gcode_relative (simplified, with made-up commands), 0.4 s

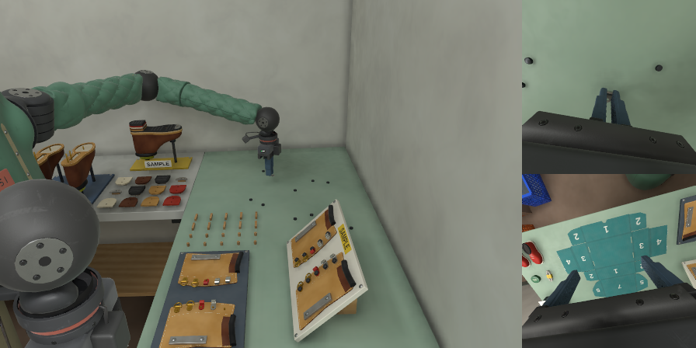R 548 -539 324, 0 0 -100, 0 100 0, 110. L 723 603 45, 0 0 -100, 35 94 0, 9. Base. Camera 734 -809 707, -3 90 -43, 100 1 -4

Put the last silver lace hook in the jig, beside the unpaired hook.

T1 G91 G1 X0.0 Y-0.5 Z-0.2
T2 G91 G1 X-14.8 Y-92.0 Z20.2 A0.3 B-0.1 C-9.8 S0.4
